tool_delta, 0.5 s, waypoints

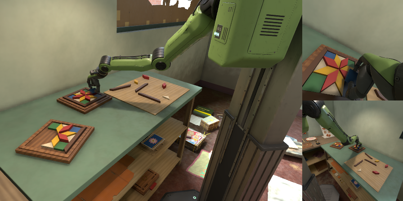R -293 516 1038, -4 100 -1, -70 -2 72, 21, tips 17 21 107, 17 71 108, 6 45 64, -10 42 58. Base. Camera 572, 4 47 88, 100 -9 0

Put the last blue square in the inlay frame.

R502499501500500500485t499503498i500495498m500500500r500499501 B500500652
